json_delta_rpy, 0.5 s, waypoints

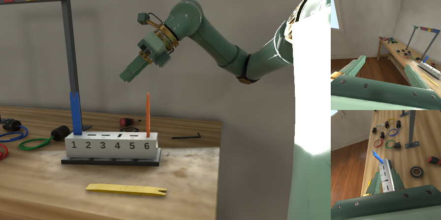R 493 -286 206, 68 24 -69, 16 -97 -19, 30. L 403 456 301, 89 -42 -16, -43 -90 -2, 110. Camera 252 254 266, 24 -94 -25, -97 -25 0

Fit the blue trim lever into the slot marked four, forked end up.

{"right": {"position": {"x": 77.6, "y": 64.5, "z": -4.3}, "rotation": {"roll": -13.2, "pitch": 19.0, "yaw": 1.5}}, "left": {"position": {"x": -0.2, "y": 0.3, "z": 0.5}, "rotation": {"roll": 0.0, "pitch": -0.1, "yaw": 0.0}}}
